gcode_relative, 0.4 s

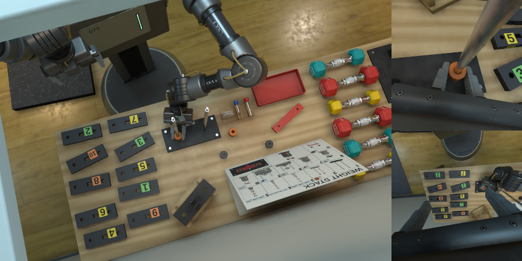R 287 -135 492, 0 0 -100, 0 100 0, 110. L 480 42 34, 62 -33 -71, -48 -88 -1, 31. Base. Camera 703 11 1311, -16 8 -98, 42 91 0

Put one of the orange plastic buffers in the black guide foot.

T2 G91 G1 X0.0 Y0.2 Z-3.5 A0.0 B0.0 C0.0 S0.4
